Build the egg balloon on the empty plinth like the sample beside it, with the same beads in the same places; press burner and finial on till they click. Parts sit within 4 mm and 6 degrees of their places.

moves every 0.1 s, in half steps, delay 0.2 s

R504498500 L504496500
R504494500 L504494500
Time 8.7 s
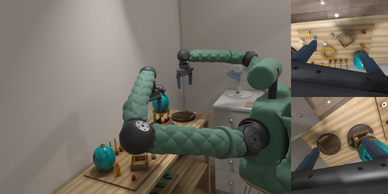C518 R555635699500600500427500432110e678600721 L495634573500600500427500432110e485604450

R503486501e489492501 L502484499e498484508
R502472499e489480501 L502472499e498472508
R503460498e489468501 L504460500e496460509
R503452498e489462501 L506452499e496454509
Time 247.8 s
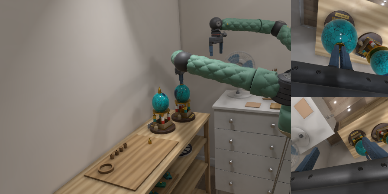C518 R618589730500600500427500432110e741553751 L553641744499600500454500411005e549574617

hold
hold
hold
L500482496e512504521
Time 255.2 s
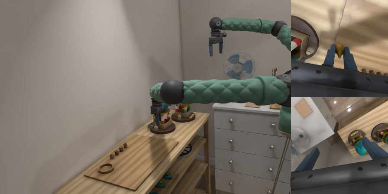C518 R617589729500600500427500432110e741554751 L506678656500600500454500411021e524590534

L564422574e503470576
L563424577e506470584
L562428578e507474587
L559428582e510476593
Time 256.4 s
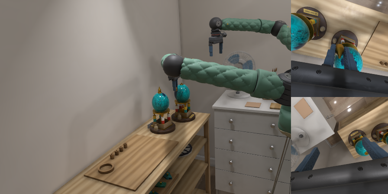C518 R617589729500600500427500432110e741554751 L540639708500600500454500411021e533570581

L542464605e550502623
L540474606e555510620
L537486608e562518623
L530504591
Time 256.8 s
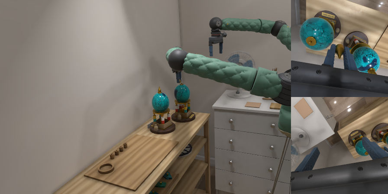C518 R618589730500600500427500432110e741553751 L549632730500600499454500411021e542567603

L518522561
L505524529
L499514507
hold
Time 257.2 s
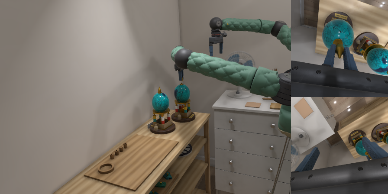C518 R618589730500600500427500432110e740553751 L553635745500600499454500411021e549571617

hold
hold
hold
hold
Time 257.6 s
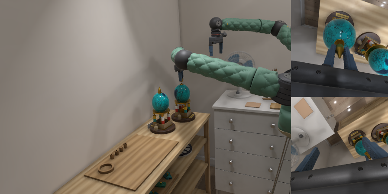C518 R618589729500600500427500432110e741553751 L554636745500600500454500411021e549571617

hold
L499496494
L499496494
hold
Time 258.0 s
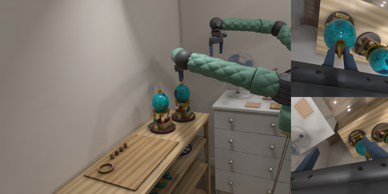C518 R618589730500600500427500432110e741553751 L553636745500600500454500411021e549571617

hold
L501502497
L501508497
L500514496
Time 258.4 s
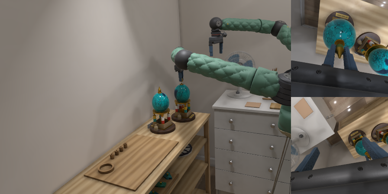C518 R618589730500600500427500432110e741553751 L553636745500600500454500411021e549571617

L500518496
L500516496
L500514496
L500512496
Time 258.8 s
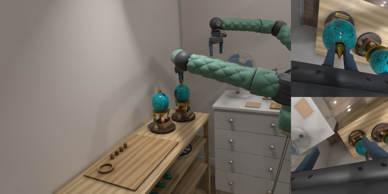C518 R618589730500600500427500432110e741553751 L553640745500600500454500411021e549573617

L501512497e510518522
L501518497
L501522497
L498522497
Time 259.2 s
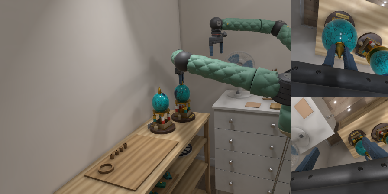C518 R618588729500600500427500432110e741553751 L553641745500600500454500411021e549573617

hold
L500508496
L502498495
hold
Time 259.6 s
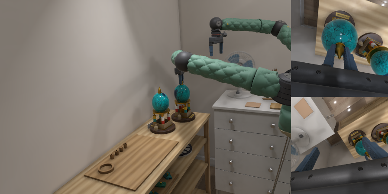C518 R618589730500600500427500432110e740554751 L553641745500600500454500411021e549574617

L502496495
L502496495
hold
hold
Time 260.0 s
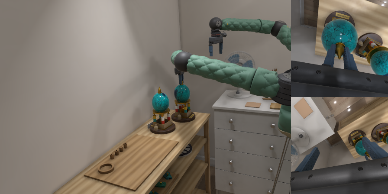C518 R617589730500600500427500432110e741553751 L553641745500600500454500411021e549574617

hold
L500496496
L499496494
hold
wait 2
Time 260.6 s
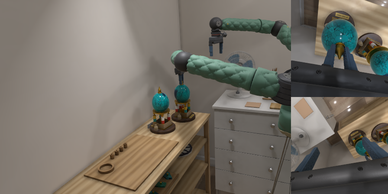C518 R618589730500600500427500432110e741553751 L553641744500600500454500411021e548574617

L501496497500500500537
hold
hold
L500496496
hold
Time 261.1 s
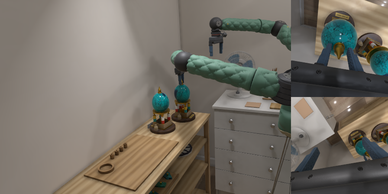C518 R618589730500600500427500432110e741553751 L553641744500600500454500411058e549574617

hold
L500486496
L500466496
L503442496e516486516
L504426495e518478515
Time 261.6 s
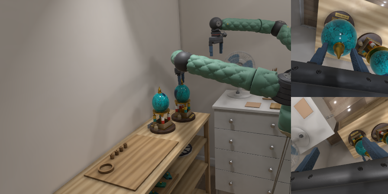C518 R618589730500600500427500432110e741553751 L553640744500600500454500411058e549573616

L522422486e514476508
L548434471e508476498
L572452460e501480490
L586472450e496484484
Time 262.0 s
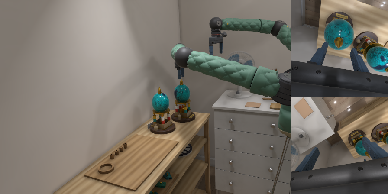C518 R618589730500600500427500432110e741553751 L556626743500600500454500411058e550565614

L591494445e494492485
L591510445e493498488
L575518454e494506494
L557520463
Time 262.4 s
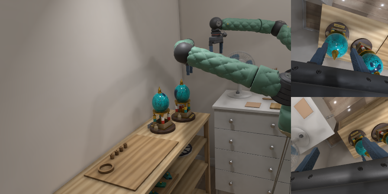C518 R618589729500600500427500432110e741553751 L573622733500600500454500411058e548559608

L535518476
hold
hold
L504500495
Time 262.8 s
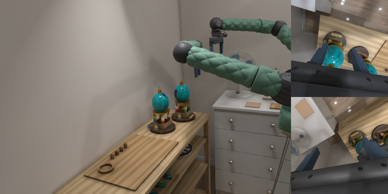C518 R618589729501600500428501431109e740554751 L583626727503600498455500411058e546561606

L504498495
L499498498
L486498503
L467498498
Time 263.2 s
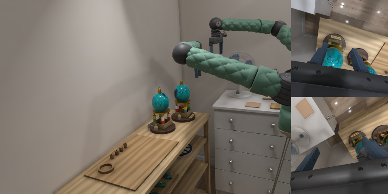C518 R618589729502600499428501431110e740553751 L583626727504600498455500411058e546561606

L448500485
L436496463e479508466
L434494438e472508449
L435490424e468506435
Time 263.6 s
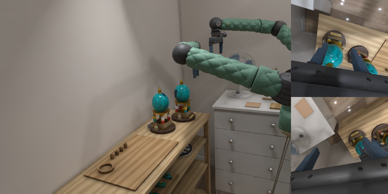C518 R618589730501600500427500432110e740553751 L576626726501600499454500411058e544561601

L443490422e469510437
L454490434e476510449
L469494453
L485496474
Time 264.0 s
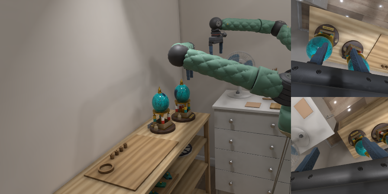C518 R618588729500600500427500432110e741553751 L563625710500600500454500411058e537560586

hold
hold
hold
hold
